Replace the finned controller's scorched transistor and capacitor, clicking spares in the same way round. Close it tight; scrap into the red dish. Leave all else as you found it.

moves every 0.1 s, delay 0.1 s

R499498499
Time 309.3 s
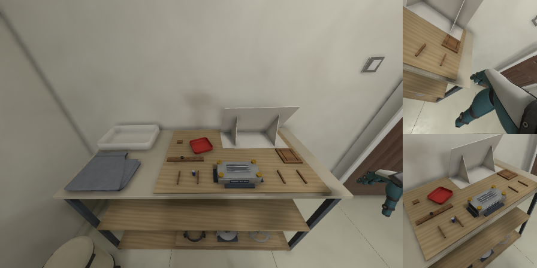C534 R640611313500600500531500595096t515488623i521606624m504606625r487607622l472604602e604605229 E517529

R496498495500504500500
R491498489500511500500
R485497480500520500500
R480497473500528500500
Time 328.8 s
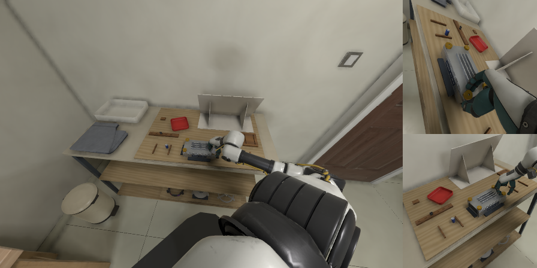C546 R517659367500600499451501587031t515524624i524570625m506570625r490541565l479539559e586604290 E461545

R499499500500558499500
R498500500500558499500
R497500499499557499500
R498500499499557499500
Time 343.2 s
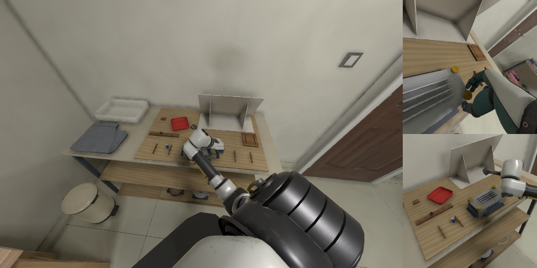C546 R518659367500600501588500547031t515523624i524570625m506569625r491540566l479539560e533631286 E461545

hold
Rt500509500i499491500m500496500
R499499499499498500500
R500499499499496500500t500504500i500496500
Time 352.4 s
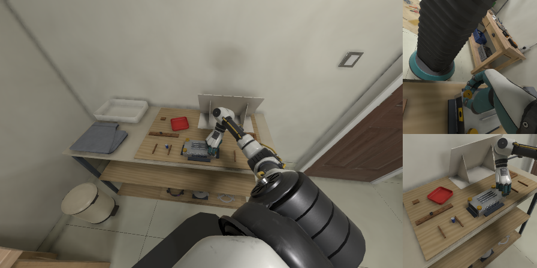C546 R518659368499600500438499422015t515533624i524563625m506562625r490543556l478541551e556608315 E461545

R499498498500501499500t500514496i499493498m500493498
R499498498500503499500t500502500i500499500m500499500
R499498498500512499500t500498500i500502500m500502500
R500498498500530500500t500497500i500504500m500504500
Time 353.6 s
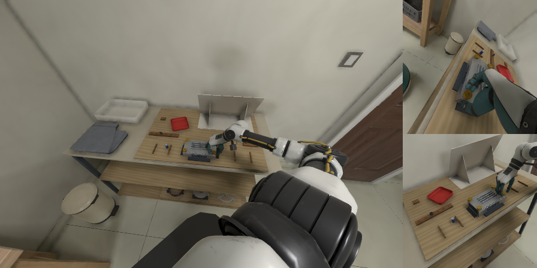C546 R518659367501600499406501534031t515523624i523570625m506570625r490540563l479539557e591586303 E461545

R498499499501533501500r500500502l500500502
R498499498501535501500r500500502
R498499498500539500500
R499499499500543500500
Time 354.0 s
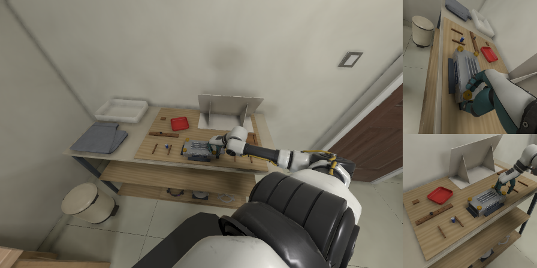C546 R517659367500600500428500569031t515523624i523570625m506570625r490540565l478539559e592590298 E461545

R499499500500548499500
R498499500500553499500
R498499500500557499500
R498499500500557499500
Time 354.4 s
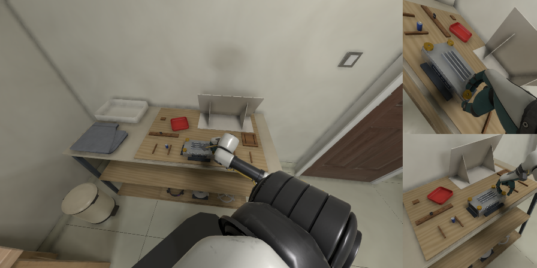C546 R517658367499600500487500599031t515523624i523570625m506570625r490540566l478539559e579613285 E461545

R498500500500557499500
R498500500499557499500
R498500499499557499500
R498500499499554499500
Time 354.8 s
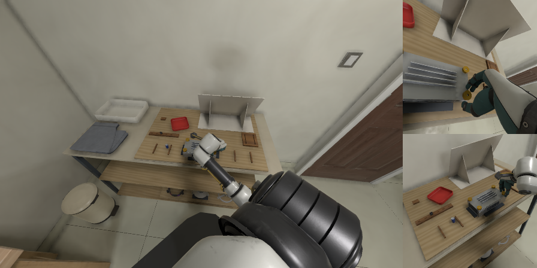C546 R518658368499600501561500579031t515523624i523570625m506570625r490540566l478539559e548630281 E461545

R498499499499537499500
R498498499499516499500
hold
hold
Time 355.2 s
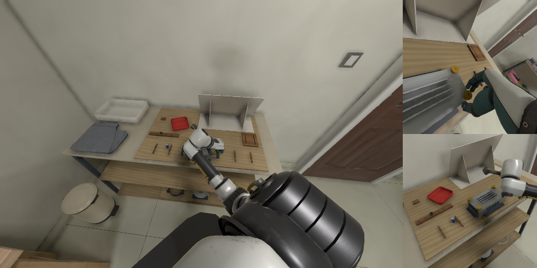C546 R518659367500600501588500547031t515523624i523570625m506570625r490540566l478539559e533631286 E461545

hold
R499500499499499500500t500505500i500496500m500495500
R499500499499498500500
R500499499500496499500t500505500i500496500m500495500
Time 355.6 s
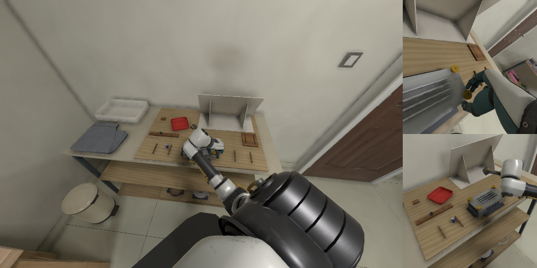C546 R517659367500600500588501548026t515526624i523567625m506567625r490540566l478539559e532631287 E461545

R500498499500495499500t500505500i500496500m500495500
R500499499500493500500t500504500i500496500
R500499499500488500500t500501500i500501500m500499500
R500499499500472500500t501513496i499495498m500494497r500500499l501500499
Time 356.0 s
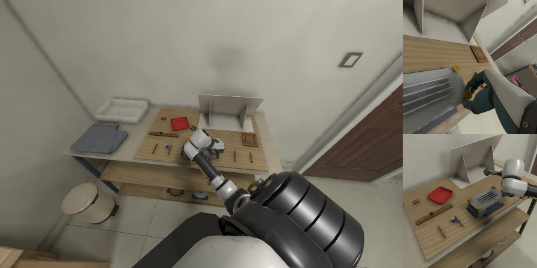C546 R518659368500600499582500557020t516529625i524564625m506563626r490540566l478539559e535631285 E461545

R500499499500456500500t502525490i498489496m499489494r500500497l501500497
R500498499500447501500t503532486i498485495m499486493
R500497499500445501500t503532486i498484495m499486494r500500497l501500497
R500497500500445501500i498483494m500486494r500500497
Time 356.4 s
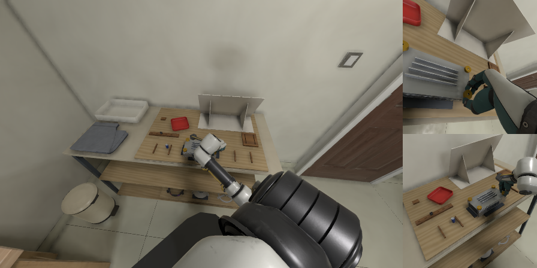C546 R518659368500600499539501592015t517532624i523564625m505561624r490540563l479539556e549630280 E461545

R499497500500445501500t502531486r500500497l500500498
R499497499500444501500t501530487m500488494r500500497l500500498
R498498499500445501500t500527488i498485495m500489495r500500497l500500498
R498498499500451501500t500525490i498486495m500490495l500501498
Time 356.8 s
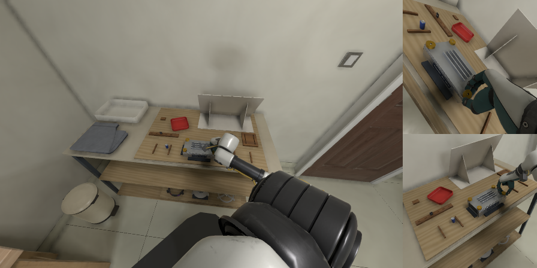C546 R518659367501600500456501590015t516533624i524564625m505561624r491540559l479539553e585606288 E461545

R498497499500458501500t500523491i498487496m500490496r499501498
R499497499499462501500t501522492m500490496l500501499
R499498500499465501500t501521492i498488496l500501499
R500498500499466500500t501517494i499489497m501492497r500501499
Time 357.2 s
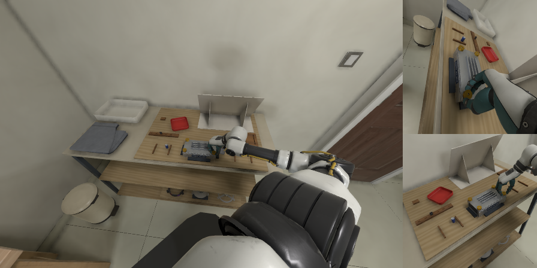C546 R518659367501600500419501558015t515532624i523564625m505562625r490541557l479540552e592591297 E461545

R500498500500467500500l500501499
R500498500500465500500t500514495i499491497m500493497r500501499
R499498499500463500500t501516495i498490497m500492497r500502499
R499498499499460500500t501518494i498489496m499491496
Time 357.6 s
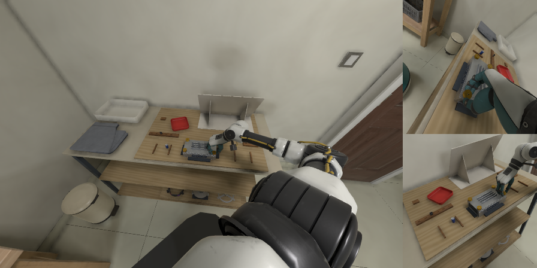C546 R518659368501600500400501509016t515532624i524564625m506562625r490542556l478541551e587591305 E461545

R499498499499456500500t502524491i498486495m499488495
R500498499499451500500t501517494i499489496m500491496
R500498499500448500500i498490497m500492497
R500498499500448500500t501518494i498489497
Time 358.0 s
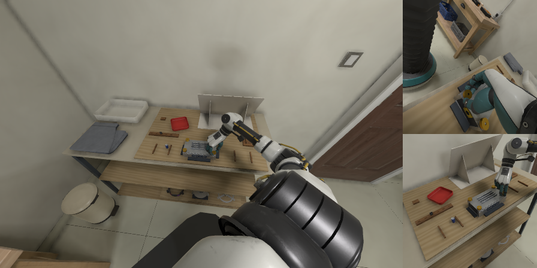C546 R518659368500600500415500447015t515532624i524564625m506562625r490543556l478541551e568604311 E461545

R500497498499462500500
R500497498499482499500t502521492i498487495m500490495
Rt502524491i498487495m500489495
hold
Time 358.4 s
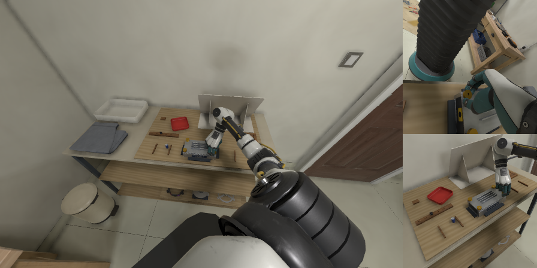C546 R518659367499600499438499422015t515532624i523563625m506561625r490543556l478541551e556608315 E461545

Rt503525490i498486495
Rt502516495i499492497m500493497
R501498499500503500500t500503500i500499500m500499500
R501498499501512500500t500498500i500502500m500502500
R501498499501531499500t500496500i500504500m500504500
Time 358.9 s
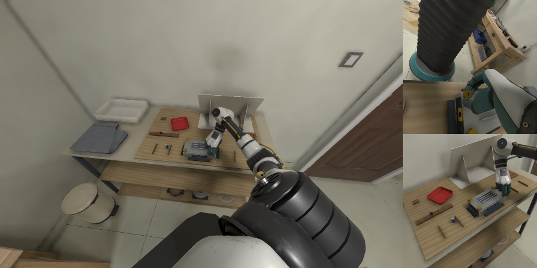C546 R518659367500600499437499422017t515531624i524564625m506562625r490543556l478541551e556608315 E461545

R501498498500547499500t500493500i500506500m500506500r500499501l500499501
R501498498500553500500i500506500m500506500r500499502
R500498498501552501500i500502500r500498506l500499504
R499498498501546501500r500499504
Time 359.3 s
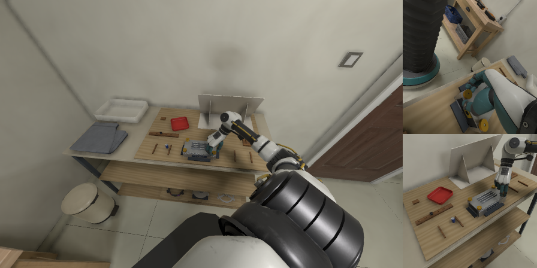C546 R518659368501600499406501466029t515525624i524570625m506569625r490542557l478541551e574601309 E461545

R498498498500541501500l501499506
R497499499500537501500r500498503
R498499499501535500500r500498503l501499504
R498499498501534500500r500499503l500500502
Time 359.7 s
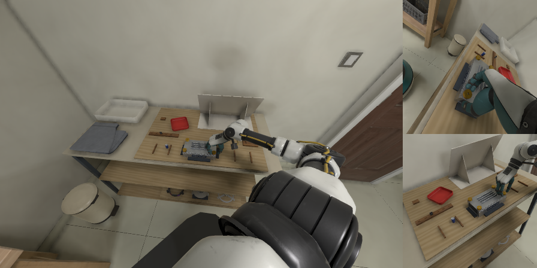C546 R518659368501600499403501523031t515524624i524570625m506570625r490540562l479539558e589588304 E461545

R498498498501533501500l500500501
R498498498500536501500r500501501
R498499499500540500500r500501501
R498499499500544499500r500501501
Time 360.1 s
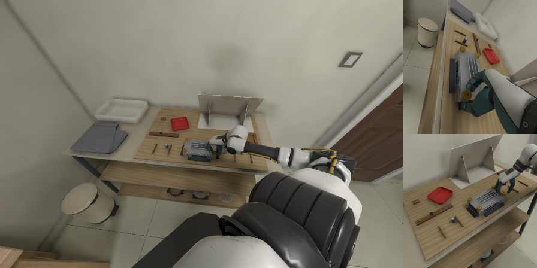C546 R518658367500600499424501565031t515524624i524570625m506570625r490540565l478539559e592590298 E461545

R498499500501549499500r500500501
R498499500501553499500
R498500500500556499500
R498500500500557499500
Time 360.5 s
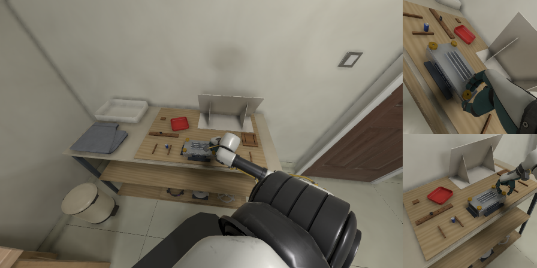C546 R518658367500600500479500598031t515524624i524570625m506570625r490540566l479539559e578614285 E461545

R498500500500558499500
R498500499499557499500
R497499499499557499500
R497499499499553499500
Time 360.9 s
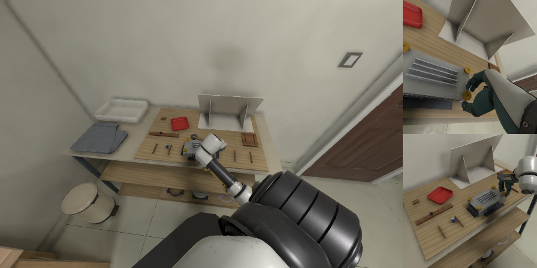C546 R518659368499600500554500584031t515524624i524570625m506570625r490540566l479539559e547630281 E461545

R498499499499536499500
hold
R500499499499503499500
hold
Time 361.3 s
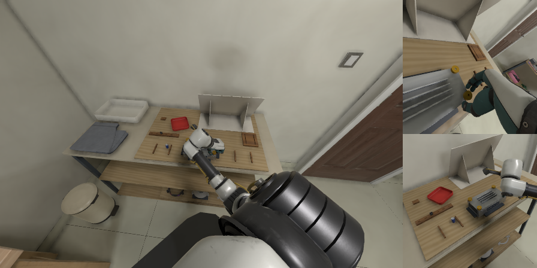C546 R518659367500600500588500547031t515524624i524570625m506570625r490540566l479539559e533631287 E461545

R499498499
Rt500505500i500491500m500495500
R499498499500498500500
R499499499500497500500t500505500i500496500m500495500
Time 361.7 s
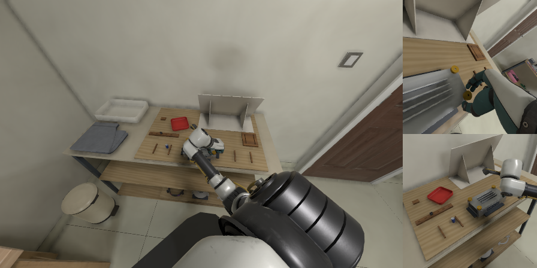C546 R518659368500600500588500547029t515525624i524568625m506569625r490540566l479539559e532631287 E461545

R500499499500496500500t500505500i500497500m500495500
R499499499500494500500i500501500m500495500
R499498499500491500500t501509497i499495498m500497498r500500499l500500499
R500498499500481500500t502518494i498491497m500493496r500500497l501500497
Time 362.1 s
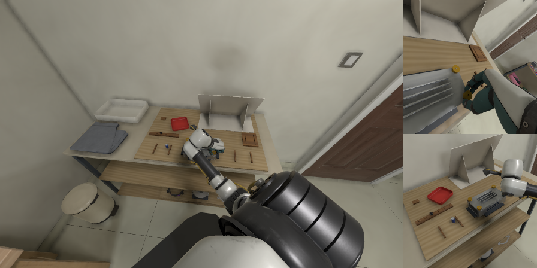C546 R517659368500600499585500552019t515529625i524563625m506564626r490540566l479539559e533631286 E461545

R500499499500464500500t502521492i498489496m500491495
R501498499500451500500t502524491i498488496m499490495r500500497l501501497
R501497499501445500500t502527489i498487496m499488495r500500497l501500498
R501497499501444501500t502530487i498485495m499487495r500500497l500500498
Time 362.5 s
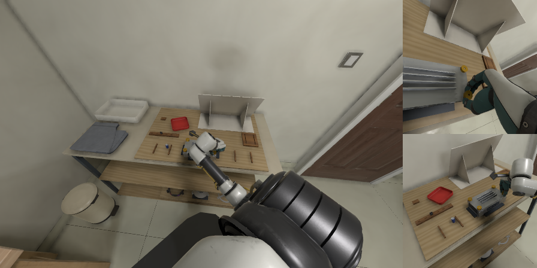C546 R518659368500600499556501583016t516531624i523561625m506563624r490540563l479539556e545631281 E461545

R500497499500444501500t501531486i498484494m500487494r500500497l500500498
R500498499500445501500t501531486i498483494m500485494r500500497l500500498
R500498499500444500500t501529487i498484494m500486494l500501498
R499498499500448501500t500527489i497485495m500487495r499501498l500501498
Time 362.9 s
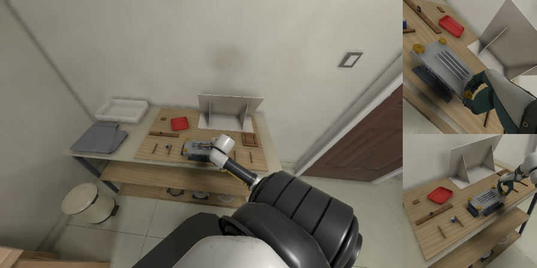C546 R518659368501600500473500596015t517532624i524561625m506563625r491540559l479540553e582610287 E461545

R499498499499455501500t500524490i497486495m500488494
R499497499499460501500t500522492i497488496m500489495l500501499
R499498500500463500500t500519493i498489496m499490496r500502499l500501499
R500498500500465500500t500518494i498490497
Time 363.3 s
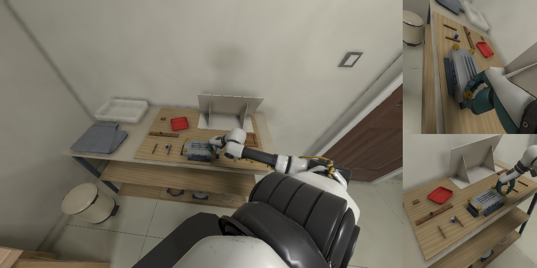C546 R517659367501600499427501568015t515532624i524561625m507564625r490541557l478541552e591592296 E461545

R500498500500466500500t500517494m499491496
R500498501499466500500t500518494r500501499
R500498501499464500500t501519493m500490496
R500498501499461501500t501521492i498488496m500489496
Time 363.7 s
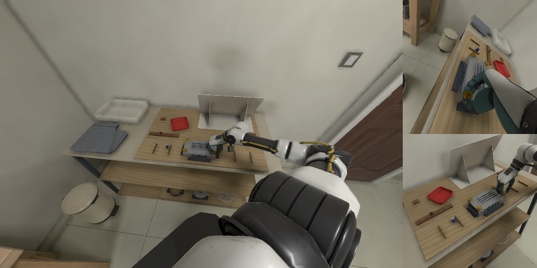C546 R518659367501600500404501527016t515532624i523561625m506563625r490542556l478542551e590587304 E461545

R499498501500458501500t501522492
R499498500500454500500t500523491i498487495m500488495
R498498500500450500500
R498498500499447500500
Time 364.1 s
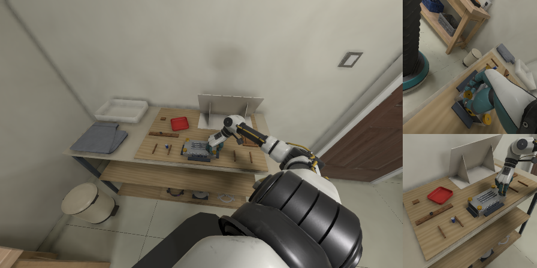C546 R518659368500600500404500471015t515532624i523561625m506563625r490543556l478542551e577599308 E461545

R498497500499453500500
R497497500499472499500
Rt501522492i498489496m499489495
R498497499500498499500
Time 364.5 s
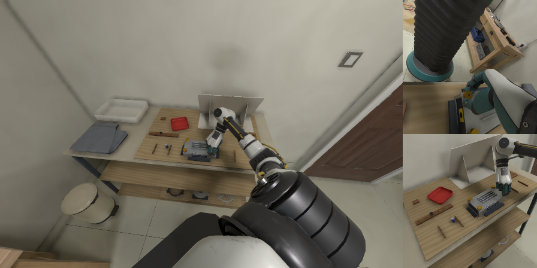C546 R518659367499600499436499423015t515531624i524561625m506563625r490543556l478542551e557608315 E461545

hold
hold
R498498499500502500500t500518494i499491497m500492497
R498498499500508500500t500508498i500496499m500496499
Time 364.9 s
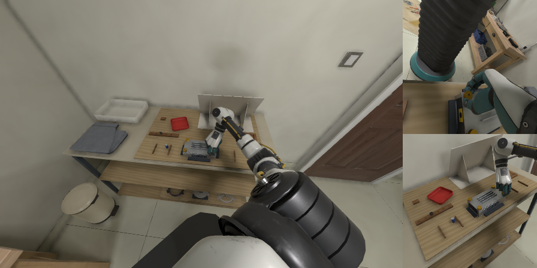C546 R518659367500600499438499422015t515531624i523561625m506563625r490543556l478542551e556608315 E461545

R498498499501525500500t500499500i500501500m500501500
R499498499501542499500t500498500i499503500m500503500
R500498499500550500500t500496500i499505500m500505500
R500498499500552500500t501494500i499507500m500506500r500500503l500499503
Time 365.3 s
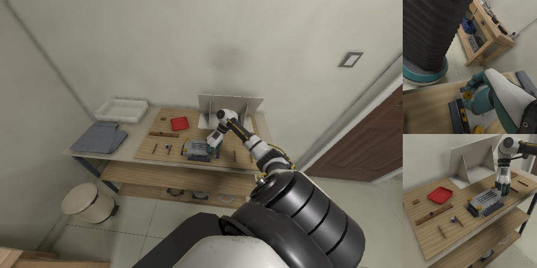C546 R518659368501600500417501444020t514529624i524563625m506564625r490543556l478542551e567605312 E461545

R500498499500548501500i500507500m500504500r500499504
R499498498500542501500t500498500i500504500r500498507l501498506
R499499498501538500500m501500500
R498499499501536500500i500499500r500500503l500500503
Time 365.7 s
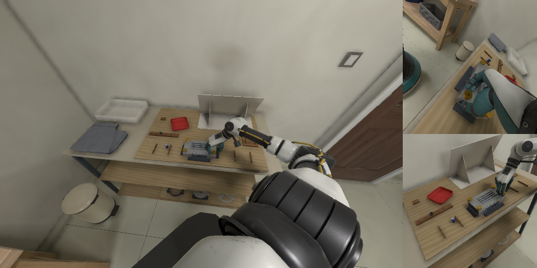C546 R518658368501600499400501506031t515524624i523571625m506570625r490541560l478540555e586591306 E461545

R498499499501534500500r500500502l500500502
R498498499500533501500r500500502l500500502
R498499499500535501500
R498499499500538500500r500500502
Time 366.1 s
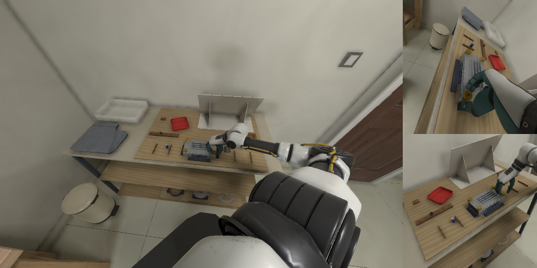C546 R518658367501600499414501551031t515524624i523570625m507570625r490541564l478539559e592587301 E461545

R499499499501542499500
R499499499501547499500
R499499500501552499500
R498499500500556499500
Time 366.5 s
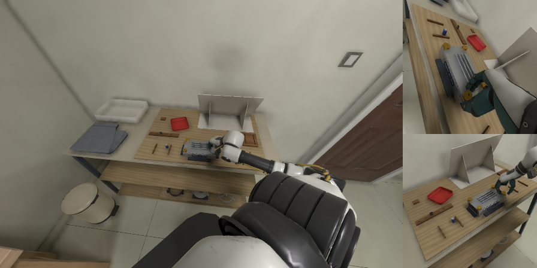C546 R517658367500600500463500593031t515524624i523570625m507570625r490541566l479539559e580612286 E461545

R498499500500557499500
R498500499499557499500
R498501499499556499500
R498500500499556499500
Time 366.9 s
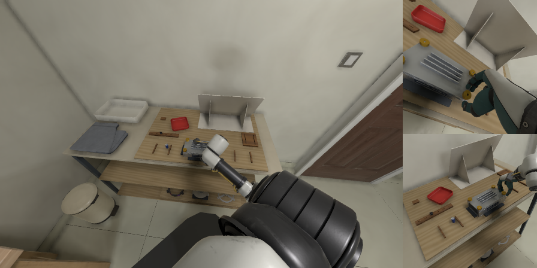C546 R518658368499600500530500595031t515524624i523570625m507570625r490541566l479539559e557628280 E461545

R498500500499557499500
R497499499499543499500
R497499498499522499500
hold
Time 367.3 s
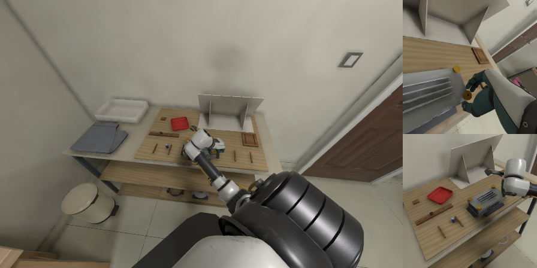C546 R518658368500600501585500552031t515524624i523570625m507570625r490541566l479539559e534631286 E461545

hold
Rt500501500m500499500
R500499499t500505500i500496500m500496500
R500499499500498500500m500496500
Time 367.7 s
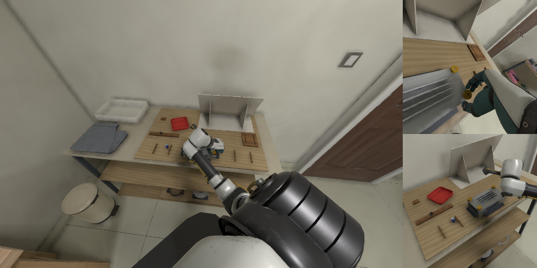C546 R517658368500600500588500547030t515524624i523570625m507569625r490541566l479539559e532631287 E461545

R500499499500496500500t500504500i500495500m500495500
R500499499500495500500t500504500i500495500m500495500
R499499499500493500500t500504500i501500500m500496500
R499499499500488500500t501504499i500497499m500498499
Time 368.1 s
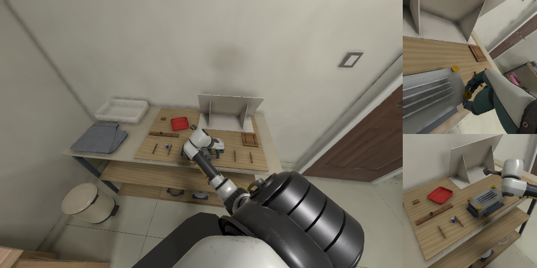C546 R518659368500600500585500552019t515530624i524565626m507563625r490541566l479539559e534631286 E461545

R499499499500472500500t502517494i499491497m499493496r500500497l500500498
R500498499500456500500t502522491i498487496m499489495
R500498499500447500500r500500497l501500497
R500498499500445501500t501523492i498487496m500489496r500500497
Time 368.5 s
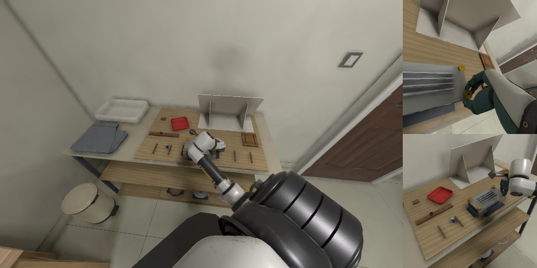C546 R518659367500600499563500578016t516532624i524564625m506562624r490541564l478539558e543631282 E461545

R500498499500445501500t502526490i497485495m500487495l501501498
R499498499500445501500t502529487i497484494m500486494r500500497l500501498
R499498499500445501500t502530487i497483494r500500497l500500498
R499498499500446501500t501528488i498484495l500500498
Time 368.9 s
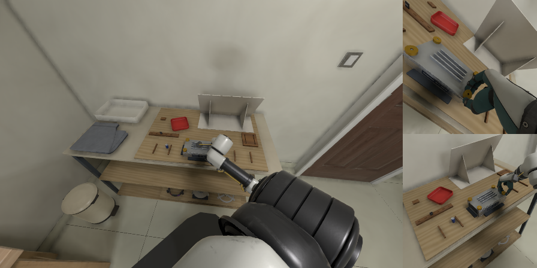C546 R518659368501600500492500600015t516533624i524563625m506562625r490541561l479540555e572620282 E461545

R498498499499452501500t501526489m499487494r500501497l500501498
R498498499499458501500t501524490i497486495m499488494l500501498
R499498499499462501500t501522491i497488495m500489495l500501498
R499498500500465501500t502520492i497489496r499501499
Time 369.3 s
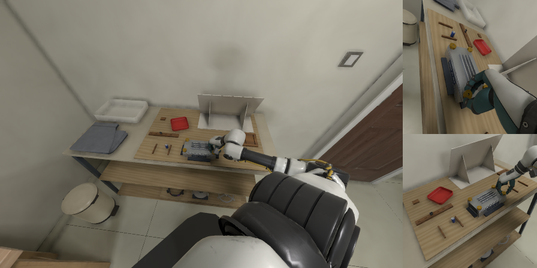C546 R517659367501600499431501572014t515533624i525562625m505562625r490541557l479541552e591594295 E461545

R500498500500466500500t502519493m501490496r499501499
R500498500500467500500t502521492m500489495
R500498500500465500500t502523491i498488496r500501499
R499498500499462500500
